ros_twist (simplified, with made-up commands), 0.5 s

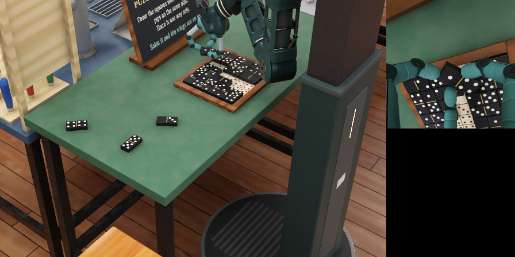R 369 -66 62, 23 7 -97, -73 -65 -22, 33, tips 0 -25 136, 22 12 137, -22 13 138. Base. Camera -661 1294 1168, 48 -60 -64, -78 -62 0

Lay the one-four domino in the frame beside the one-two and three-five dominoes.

twist: {linear: {x: -0.030, y: -0.032, z: -0.036}, angular: {x: 0.11, y: 0.24, z: -1.26}}
gripper: {position: 0.018}
thumb: {thumb_x: 0.000, thumb_y: 0.000, thumb_z: 0.000}
index: {index_x: 0.000, index_y: 0.000, index_z: 0.000}
middle: {middle_x: 0.000, middle_y: 0.000, middle_z: 0.000}
cmd_vel: {linear: {x: 0.000, y: 0.000}, angular: {z: 0.000}}
